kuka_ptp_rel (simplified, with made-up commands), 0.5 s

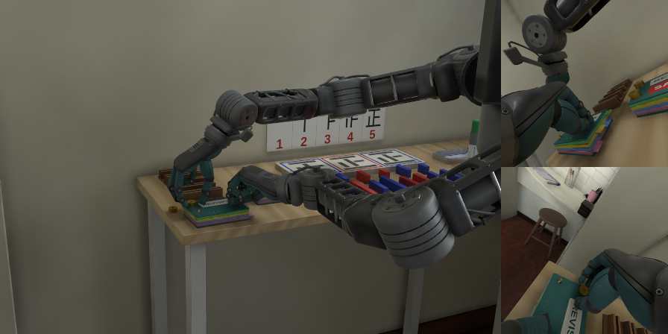R joints 69 30 -70 77 53 -61 29, 690 -118 43, 0 0 -100, 95 31 0, 27, tips 15 26 124, 24 67 126, 6 67 125, -10 40 66. L joints 62 19 -91 94 -19 -46 90, 594 -129 37, 58 -35 -74, -63 38 -67, 0, tips 16 -48 122, 25 -50 126, 7 -51 126, -10 -41 62. Torso joints 205. Base. Camera 578 1203 541, -1 -95 -30, -100 1 2

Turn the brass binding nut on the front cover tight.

R: PTP_REL {A1 0.51, A2 -5.72, A3 6.67, A4 -19.17, A5 32.66, A6 -4.71, A7 -66.31}
R: GRIP(26.3)
